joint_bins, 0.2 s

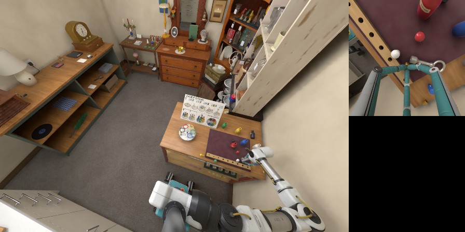R joints 61 71 -85 97 77 -69 88, 496 -492 844, 0 0 -100, 50 -87 0, 4, tips 0 -8 200, 7 4 199, -7 4 199. Torso joints 459. Base. Camera 43 14 1972, 51 21 -83, 37 -93 -1

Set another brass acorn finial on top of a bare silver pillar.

126 127 127 126 127 130 145 6 128 128 128 128 128 128 128 128 128 128 128 128 128
